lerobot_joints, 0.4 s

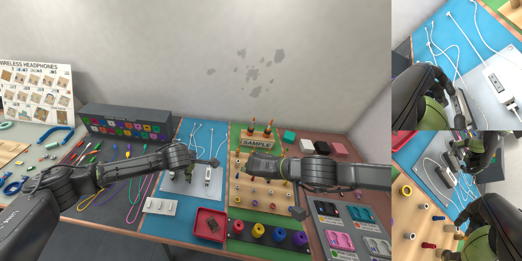R joints 104 67 -129 128 -142 28 -170, 448 -208 89, 48 -16 -87, 33 94 1, 26, tips 15 19 125, 15 75 125, 6 43 74, -10 40 66, -22 39 60. L joints 62 23 -81 102 32 -80 70, 495 15 30, -5 0 -100, -99 15 5, 19, tips 16 -23 106, 17 -70 106, 6 -44 74, -10 -40 66, -21 -39 60. Torso joints 429. Base. Camera 118 -2 585, 74 -1 -67, -1 -100 0
{"right_j1.pos": 104.4, "right_j2.pos": 66.9, "right_j3.pos": -129.0, "right_j4.pos": 127.8, "right_j5.pos": -142.3, "right_j6.pos": 27.8, "right_j7.pos": -169.7, "right_grip.pos": 27, "right_thumb_x.pos": 15.0, "right_thumb_y.pos": 18.7, "right_thumb_z.pos": 124.7, "right_index_x.pos": 15.2, "right_index_y.pos": 75.4, "right_index_z.pos": 125.2, "right_middle_x.pos": 6.4, "right_middle_y.pos": 43.3, "right_middle_z.pos": 73.9, "right_ring_x.pos": -10.1, "right_ring_y.pos": 40.4, "right_ring_z.pos": 66.2, "right_little_x.pos": -21.6, "right_little_y.pos": 38.8, "right_little_z.pos": 59.6, "left_j1.pos": 61.7, "left_j2.pos": 23.1, "left_j3.pos": -80.6, "left_j4.pos": 101.9, "left_j5.pos": 31.9, "left_j6.pos": -79.5, "left_j7.pos": 69.6, "left_grip.pos": 19, "left_thumb_x.pos": 16.3, "left_thumb_y.pos": -23.0, "left_thumb_z.pos": 106.2, "left_index_x.pos": 17.4, "left_index_y.pos": -69.5, "left_index_z.pos": 106.4, "left_middle_x.pos": 6.1, "left_middle_y.pos": -43.6, "left_middle_z.pos": 73.9, "left_ring_x.pos": -9.5, "left_ring_y.pos": -39.9, "left_ring_z.pos": 65.7, "left_little_x.pos": -21.4, "left_little_y.pos": -39.0, "left_little_z.pos": 59.8, "t1.pos": 429.4, "forward.pos": 0.0, "left.pos": 0.0, "turn_left.pos": 0.0}

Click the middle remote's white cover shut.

{"right_j1.pos": 104.5, "right_j2.pos": 66.4, "right_j3.pos": -129.1, "right_j4.pos": 127.2, "right_j5.pos": -141.9, "right_j6.pos": 27.5, "right_j7.pos": -169.8, "right_grip.pos": 27, "right_thumb_x.pos": 15.0, "right_thumb_y.pos": 18.2, "right_thumb_z.pos": 124.6, "right_index_x.pos": 14.9, "right_index_y.pos": 75.3, "right_index_z.pos": 125.5, "right_middle_x.pos": 6.4, "right_middle_y.pos": 43.7, "right_middle_z.pos": 73.2, "right_ring_x.pos": -10.2, "right_ring_y.pos": 40.4, "right_ring_z.pos": 65.9, "right_little_x.pos": -21.3, "right_little_y.pos": 38.8, "right_little_z.pos": 59.7, "left_j1.pos": 59.8, "left_j2.pos": 23.1, "left_j3.pos": -81.6, "left_j4.pos": 100.4, "left_j5.pos": 30.0, "left_j6.pos": -77.6, "left_j7.pos": 69.7, "left_grip.pos": 17, "left_thumb_x.pos": 16.8, "left_thumb_y.pos": -25.2, "left_thumb_z.pos": 105.2, "left_index_x.pos": 17.3, "left_index_y.pos": -66.8, "left_index_z.pos": 106.4, "left_middle_x.pos": 6.1, "left_middle_y.pos": -43.6, "left_middle_z.pos": 71.9, "left_ring_x.pos": -9.5, "left_ring_y.pos": -39.9, "left_ring_z.pos": 63.7, "left_little_x.pos": -20.9, "left_little_y.pos": -39.0, "left_little_z.pos": 57.8, "t1.pos": 429.0, "forward.pos": 0.0, "left.pos": 0.2, "turn_left.pos": 0.0}
